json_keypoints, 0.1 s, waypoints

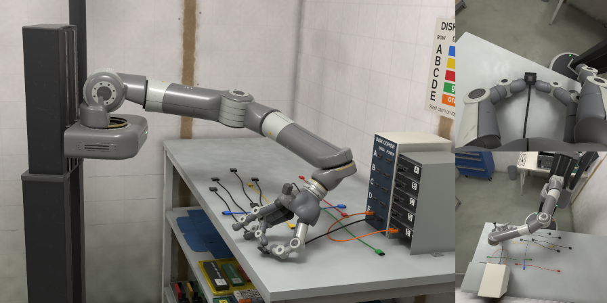R 537 -349 20, -61 -31 -73, -58 80 15, 16, tips 0 -22 159, 30 95 177, 0 17 161, -30 96 176. Base. Camera 432 -1662 613, 0 97 -26, 100 2 5
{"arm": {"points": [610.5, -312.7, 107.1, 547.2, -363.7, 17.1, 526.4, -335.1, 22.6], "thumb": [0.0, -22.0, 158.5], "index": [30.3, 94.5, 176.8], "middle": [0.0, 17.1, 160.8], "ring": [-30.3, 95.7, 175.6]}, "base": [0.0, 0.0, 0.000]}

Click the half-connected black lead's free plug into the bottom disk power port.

{"arm": {"points": [607.5, -308.4, 99.4, 548.6, -364.9, 8.7, 522.6, -329.5, 14.4], "thumb": [0.0, -26.9, 158.5], "index": [30.3, 94.0, 176.7], "middle": [0.0, 21.9, 160.8], "ring": [-30.3, 94.8, 176.4]}, "base": [-0.1, 0.0, 0.000]}
